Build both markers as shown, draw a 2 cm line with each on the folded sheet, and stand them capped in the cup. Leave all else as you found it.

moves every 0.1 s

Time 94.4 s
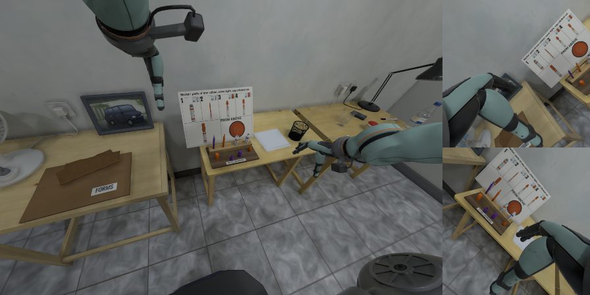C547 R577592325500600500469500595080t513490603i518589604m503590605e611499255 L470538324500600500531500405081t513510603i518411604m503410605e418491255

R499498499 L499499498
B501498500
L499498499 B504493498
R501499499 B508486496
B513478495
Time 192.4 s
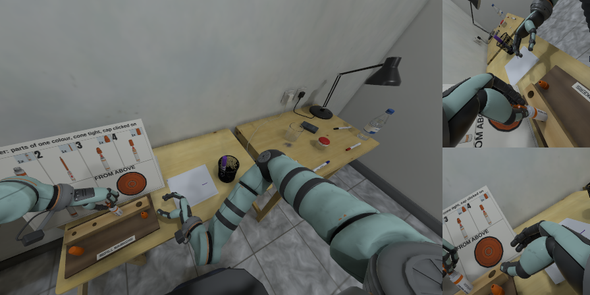C548 R460627298404525516516500599031t513517605i518561605m503561605e543581310 L420623295498600505419501442005t513471604i518454605m504453605e372566216

Lt500501500i500499500m500499500
Lt500502500i500498500m500498500
Lt500502500i500497500m500497500
Lt500503500i500497500m500497500
Lt500506500i500492500m500493500
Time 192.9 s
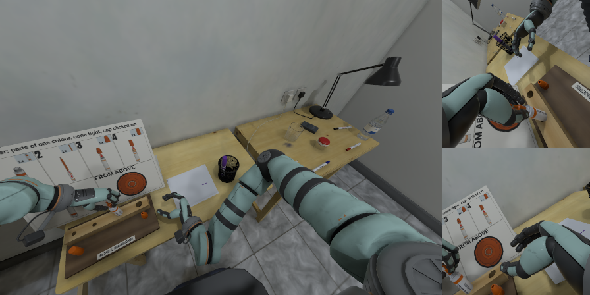C548 R460627298404524516516500599031t513517605i518561605m503561605e543581310 L420623295498600505419501442011t513474604i518451605m504449605e372566216

Lt500505500i500492500
Lm500495500
hold
hold
hold
L501491500
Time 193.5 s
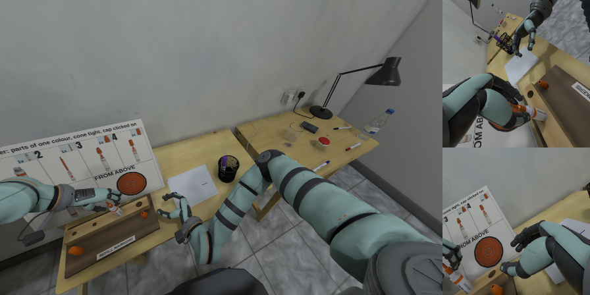C548 R460627298404524516516500599031t513517605i518561605m503561605e543581310 L420623295498600505419501442022t513478604i518444605m504443605e372566216

L503482500t500502500i500498500m500498500
L510475499500501501500
L519472499502504501500m500499500
L532483499505510503500
L541500499508515505500
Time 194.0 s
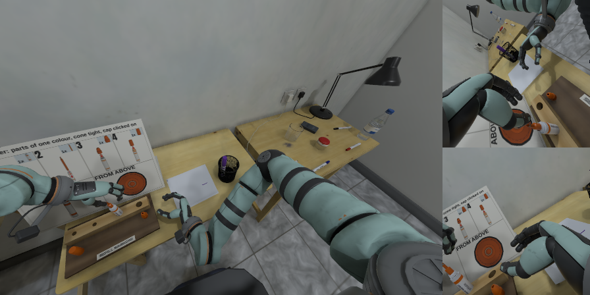C548 R460627298404524516516500599031t513517605i518561605m503561605e543581310 L426613295496600507416501446025t512480604i518442605m504442605e372562219

L533521499507514504500
L520537499505509503500
L513541499503505502500
L510537499502504501500
L507527499502503501500
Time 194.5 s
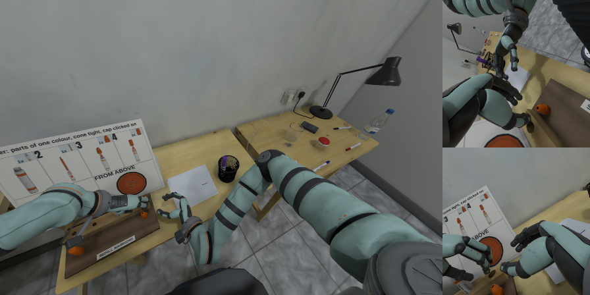C548 R460627298404525516516500599031t513517605i518561605m503561605e543581310 L440631295493598518407500463026t513480604i518442605m504442605e377577223

L505516499
L503507499501501501500
hold
hold
hold
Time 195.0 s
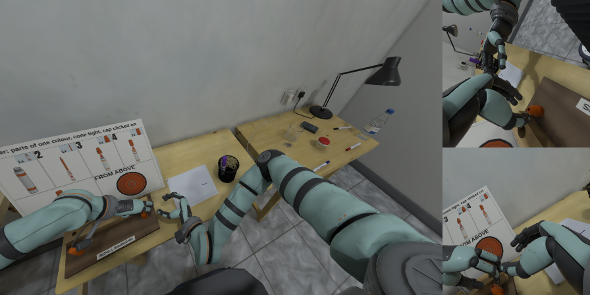C548 R460627298404524516516500599031t513517605i518561605m503561605e543581310 L441636295492598520406500465026t513480604i518442605m504442605e378580223

L500502499
L500507499500499499500
L500510499
L500511499
L501510499
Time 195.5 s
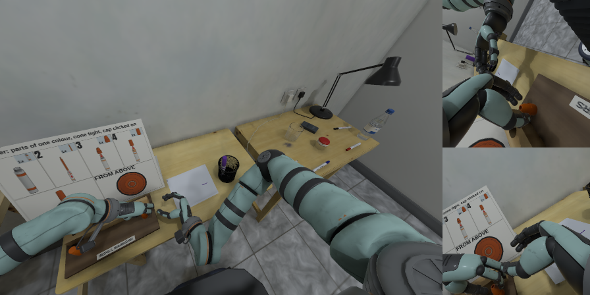C548 R460627298404524516516500599031t513517605i518561605m503561605e543581310 L440641295493598519407501464026t513480604i518442605m504442605e379583222

L501507499
L501503499
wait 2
L501498500t500497500i500502500m500503500
Lt500495500i500504500m500505500
Lt500495500m500505500
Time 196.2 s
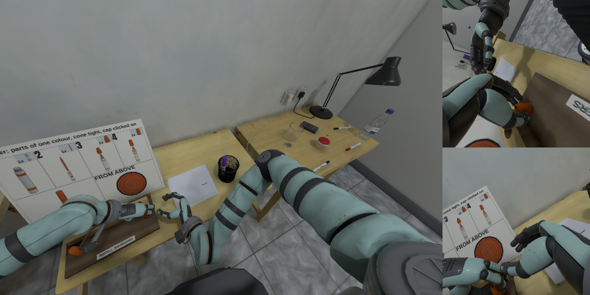C548 R460627298404524516516500599031t513517605i518561605m503561605e543581310 L440643295493598519407500464022t513478604i518443605m504444605e380584222

Lt500495500i500504500m500505500
Lt500496500i500504500m500505500
Lt500496500i500504500m500505500
Lt500496500i500504500m500505500
Lt500501500i500504500m500500499
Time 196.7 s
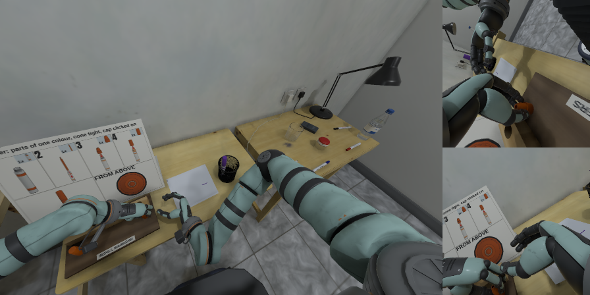C548 R460627298404524516516500599031t513517605i518561605m503561605e543581310 L440643295493598519407500464011t513473605i518448605m504450606e380584222

Lt500497499i500501500m500502499
Lt500493498i500502499m500503499
Lt501488496i499504498m500504498
Lt501491498i499503499m500503499
Li499504499m500504499
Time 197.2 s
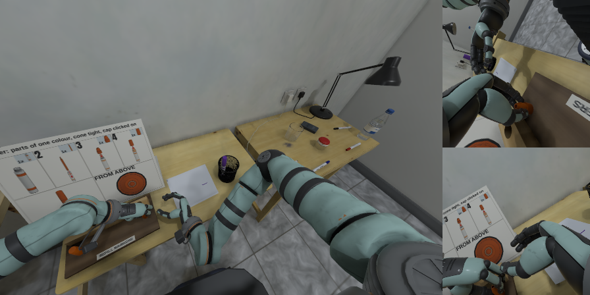C548 R460627298404524516516500599031t513517605i518561605m503561605e543581310 L440643295493598519407500464009t513472604i518449605m503451605e380584222

Lm500504499
Lt500493498
hold
hold
L501491499
R499499499 L500482499
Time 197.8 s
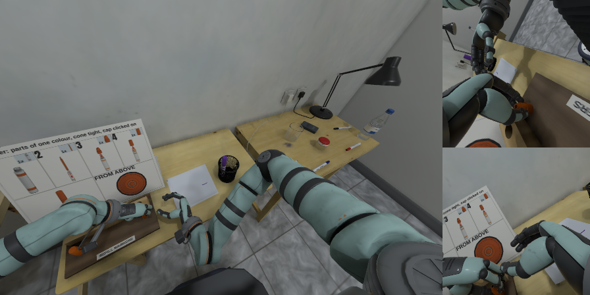C548 R460627298404524516516500599031t513517605i518561605m503561605e543581310 L440643295493598519407500464009t513472605i517449605m503451606e379583222

R493501498 L498472500500499500500
R484503496 L496463500500498500500
R471506495 L494456500500497500500
R460509493 L492452499499496500500t500491497i500506498
R454511492 L487454499499494500500t500490497m500505498
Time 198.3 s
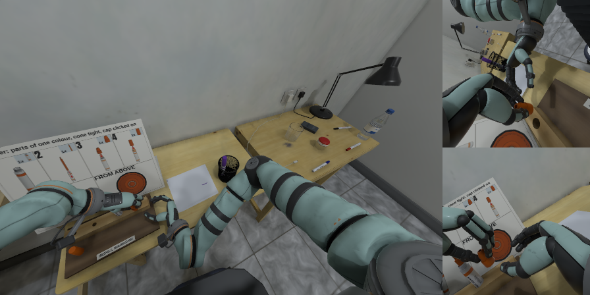C548 R447630296404524516516500599031t513517605i518561605m503561605e532584305 L437621295492598519408500460009t513472605i517449605m503451606e374570222

R453511492 L481459500500492500500t500489497i500507498
R461508494 L472473500500490500500
R470504496 L467487500500489500500
R476502499 L473495500500491500500t500491497i500505498m501504498
R481500501 L483498500500494501500t499493497i500504498
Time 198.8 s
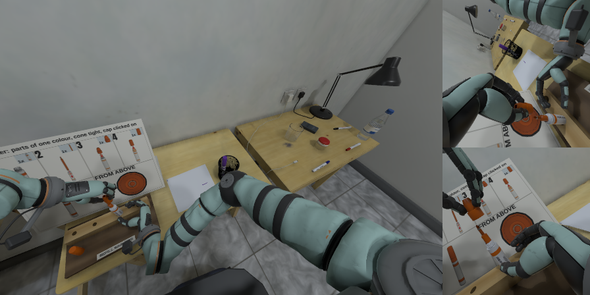C548 R428635294404524516516500599031t513517605i518561605m503561605e516586294 L424609295489598517416500445009t513471605i518450605m503451606e370558214

R484499502e492504489 L492499500500496501500
R487499502e497508490
R494499501 Lt500492498m500503498
hold
R501498500500500501500
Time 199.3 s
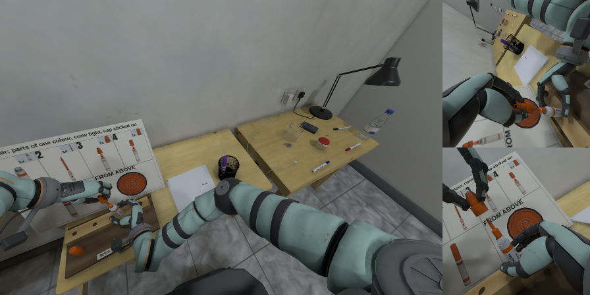C548 R421636295404524516516500599031t513517605i518561605m503561605e514588290 L420609295488598517419500441009t512472604i518450605m503451605e370557213

hold
hold
Rt500504500i500497500m500497500
Rt500506500i500495500m500495500
Rt500506500i500495500m500495500
Rt500505500i500495500m500495500
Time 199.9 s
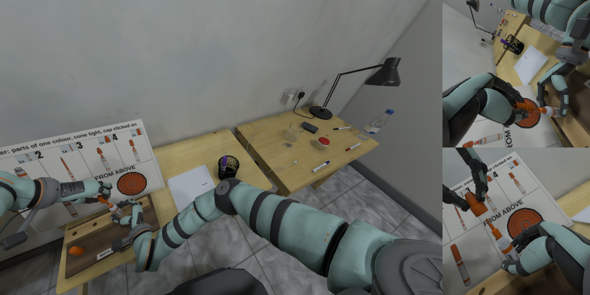C548 R421636295404524516516500599022t513522605i518557605m503557605e514589290 L420609295488598517419500441009t512472604i518450605m503451605e370557213

Rt500504500i500495500m500495500
Rt500504500i500495500m500495500
Rt499500500i500495500m500499500
Rt500507498i500496499m500498499
Rt501515495i499493497m500496498
